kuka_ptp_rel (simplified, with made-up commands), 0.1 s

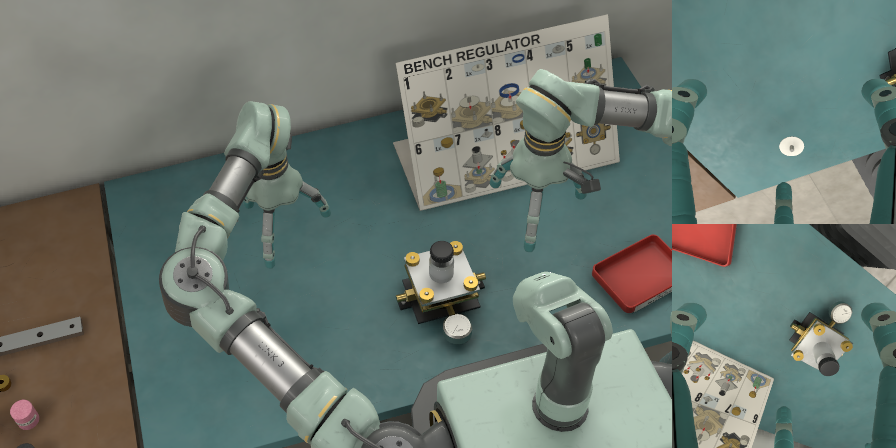R joints 108 34 -78 108 -118 133 117, 430 -141 271, 0 0 -100, -3 100 0, 142, tips 0 -79 147, 69 40 147, -69 40 147. L joints 106 37 -96 76 -119 119 -87, 576 259 201, 0 0 -100, 6 -100 0, 142, tips 0 80 147, 68 -40 147, -68 -40 147. Torso joints 297. Base. Camera -473 340 1523, 61 -10 -79, -26 -96 -7

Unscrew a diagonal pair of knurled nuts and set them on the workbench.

R: PTP_REL {A1 -0.02, A2 -0.14, A3 -0.14, A4 0.14, A5 0.22, A6 -0.37, A7 -1.48}
R: GRIP(119.4)
R: SET_thumb({thumb_x 0.0, thumb_y -17.1, thumb_z -5.5})
R: SET_index({index_x 26.4, index_y 15.0, index_z -6.4})
R: SET_middle({middle_x -26.4, middle_y 15.0, middle_z -6.4})
L: PTP_REL {A1 -0.32, A2 -0.13, A3 0.42, A4 0.12, A5 -0.29, A6 0.15, A7 3.33}
L: GRIP(118.9)
L: SET_thumb({thumb_x 0.0, thumb_y 18.1, thumb_z -5.6})
L: SET_index({index_x 25.9, index_y -14.9, index_z -6.4})
L: SET_middle({middle_x -25.9, middle_y -14.9, middle_z -6.4})
